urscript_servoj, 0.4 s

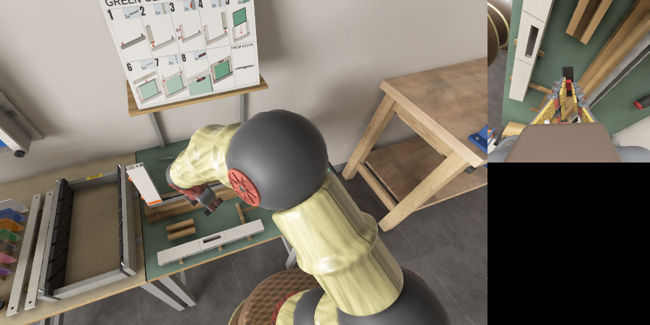R joints -26 -4 50 97 -26 38 -74, 483 137 83, 14 -23 -96, 87 50 0, 11. Torso joints 158. Base. Head -19 52. Camera 46 169 863, 59 -20 -78, -32 -95 0
servoj([-0.4518, -0.0621, 0.8676, 1.6927, -0.4493, 0.6668, -1.2848])
rq_move(234)
set_torso([0.158])
set_base([0.000, 0.000, 0.0000])
set_head([-0.3304, 0.8998])

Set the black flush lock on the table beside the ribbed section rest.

servoj([-0.4496, -0.0583, 0.9228, 1.7235, -0.4837, 0.5912, -1.2312])
rq_move(255)
set_base([0.000, 0.000, -0.0001])
